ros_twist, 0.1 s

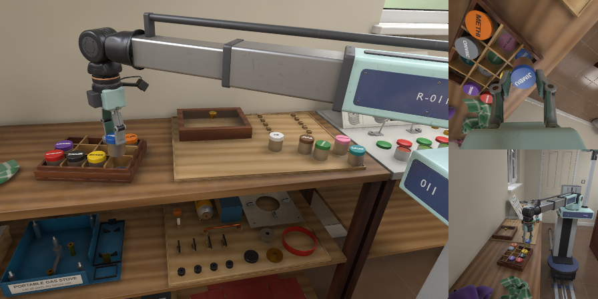R 735 -473 125, 0 0 -100, -52 85 0, 45. Base. Camera 641 278 487, -23 -84 -49, -97 24 4

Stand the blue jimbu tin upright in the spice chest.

twist: {linear: {x: 0.000, y: 0.000, z: -0.122}, angular: {x: 0.00, y: 0.00, z: 0.00}}
gripper: {position: 0.035}
cmd_vel: {linear: {x: 0.000, y: 0.000}, angular: {z: 0.00}}
